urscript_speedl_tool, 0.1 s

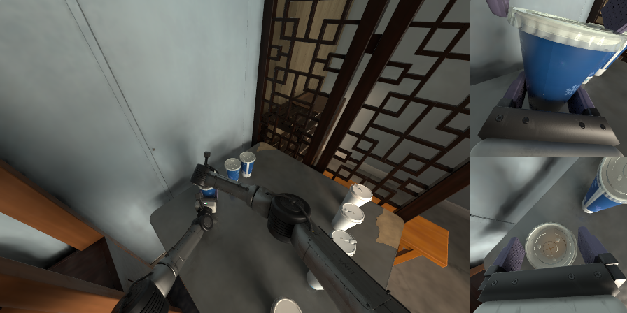R -138 597 483, -9 81 58, 99 0 14, 94. L -138 698 473, 4 5 100, 100 0 -4, 69. Base. Camera 1522, 0 68 73, 100 0 0

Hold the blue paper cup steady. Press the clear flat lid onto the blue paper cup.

speedl(in_tool([0.069, 0.002, -0.118, 0.00, 0.00, 0.00]), a=5) # right
rq_move(0) # right
speedl(in_tool([0.000, 0.000, 0.000, 0.00, 0.00, 0.00]), a=5) # left
rq_move(73) # left
set_base([0.000, 0.000, 0.00])
